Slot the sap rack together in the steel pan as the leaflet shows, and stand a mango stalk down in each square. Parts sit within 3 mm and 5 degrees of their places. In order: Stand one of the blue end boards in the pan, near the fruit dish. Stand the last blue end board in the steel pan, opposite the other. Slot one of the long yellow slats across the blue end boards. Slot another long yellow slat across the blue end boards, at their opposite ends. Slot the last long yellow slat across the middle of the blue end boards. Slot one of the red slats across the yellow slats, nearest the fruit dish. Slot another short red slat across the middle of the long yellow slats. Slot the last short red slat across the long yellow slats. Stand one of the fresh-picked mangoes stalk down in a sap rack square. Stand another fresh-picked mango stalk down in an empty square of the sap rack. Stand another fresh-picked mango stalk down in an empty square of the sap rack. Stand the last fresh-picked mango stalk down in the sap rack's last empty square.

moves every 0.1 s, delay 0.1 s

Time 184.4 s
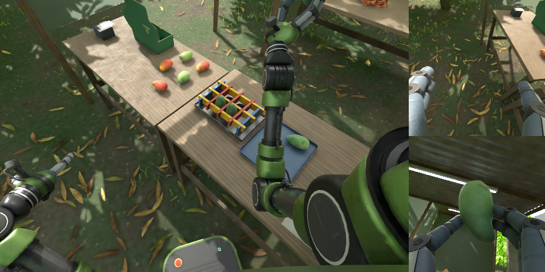C557 R571556402545423546546476414039t500472644i512529647m488527646e552649295 L379641313453557567582500558126t500575645i512426647m488426647e451656225 E484557

R479461492506510479500
R479463493505511479500
R479467496504512479500
R479470497504512479500
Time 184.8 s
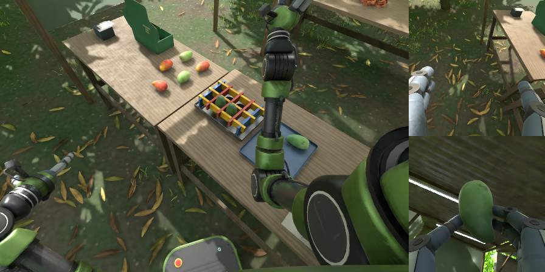C557 R564542400529411535529473408039t500472644i512529647m488526646e552647301 L379641313453557567582500558126t500575645i512426647m488426647e451656225 E484557

R478474500503512480500
R478476502502512480500
R478480505501513480500
R479483506501512481500
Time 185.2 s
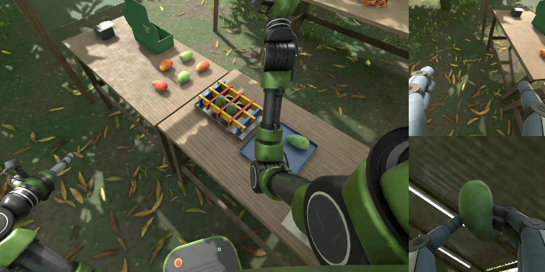C557 R557534400514406530512472405039t500472644i512529646m488526646e551643307 L379641313453557567582500558126t500575645i512426647m488426647e451656225 E484557

R485488505500509486500
R492493502
hold
hold
